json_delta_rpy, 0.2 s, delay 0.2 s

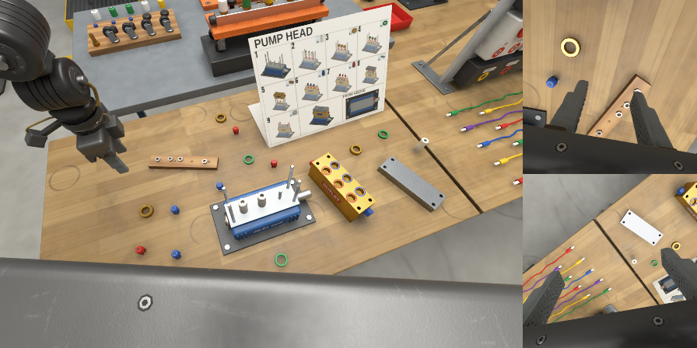R 380 -510 447, -1 0 -100, 0 100 0, 110. L 415 341 148, 0 0 -100, 92 39 0, 49. Base. Head 3 60. Camera 123 3 620, 49 3 -87, 5 -100 0

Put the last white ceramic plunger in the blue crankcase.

{"right": {"position": {"x": -0.3, "y": 0.1, "z": 0.1}}, "left": {"position": {"x": -0.4, "y": -0.2, "z": 0.0}}, "base": {"forward": -0.4, "left": 0.0, "turn_left": 0.0}}
